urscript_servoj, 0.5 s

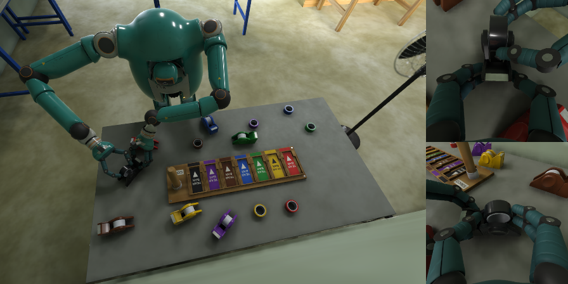R joints 42 82 -54 110 96 -10 69, 521 -249 64, 63 60 -50, 68 -73 -1, 53, tips 0 -35 145, 12 34 146, -12 35 146. L joints 83 16 -77 89 38 -57 144, 486 -196 36, 47 -49 -73, -73 -69 0, 38, tips 0 27 145, 12 -28 146, -12 -28 146. Torso joints 472. Base. Camera 915 56 879, -49 12 -87, 19 98 3
servoj([0.7378, 1.4367, -0.9345, 1.9245, 1.6777, -0.1706, 1.2065]) # right
rq_move(149) # right
set_thumb([0.000, -0.035, 0.145]) # right
set_index([0.012, 0.034, 0.146]) # right
set_middle([-0.012, 0.035, 0.146]) # right
servoj([1.4472, 0.2834, -1.3404, 1.5553, 0.6713, -0.9863, 2.5175]) # left
rq_move(177) # left
set_thumb([0.000, 0.027, 0.145]) # left
set_index([0.012, -0.028, 0.146]) # left
set_middle([-0.012, -0.028, 0.146]) # left
set_torso([0.472])
set_base([0.000, 0.000, 0.0000])

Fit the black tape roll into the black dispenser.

servoj([0.7703, 1.4583, -0.9168, 1.9351, 1.6877, -0.2054, 1.2350]) # right
rq_move(170) # right
set_thumb([0.000, -0.030, 0.145]) # right
set_index([0.012, 0.029, 0.146]) # right
set_middle([-0.012, 0.024, 0.146]) # right
servoj([1.4446, 0.2814, -1.3448, 1.5518, 0.6691, -0.9849, 2.5163]) # left
rq_move(207) # left
set_thumb([0.000, 0.004, 0.137]) # left
set_index([0.012, -0.008, 0.140]) # left
set_middle([-0.012, -0.009, 0.141]) # left
set_base([0.000, 0.000, -0.0001])
